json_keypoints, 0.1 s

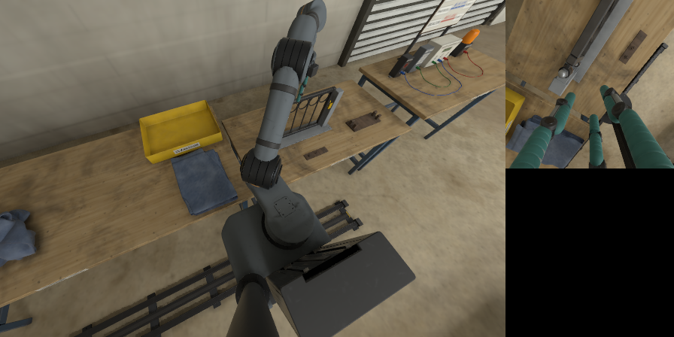R 531 -298 407, 0 0 -100, -24 -97 0, 50. Base. Camera 0 141 929, 45 -20 -87, -41 -91 0
{"arm": {"points": [530.1, -297.8, 527.4, 539.0, -263.5, 407.5, 522.3, -331.8, 407.3]}, "base": [0.0, 0.0, 0.000]}

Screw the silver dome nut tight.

{"done": true}
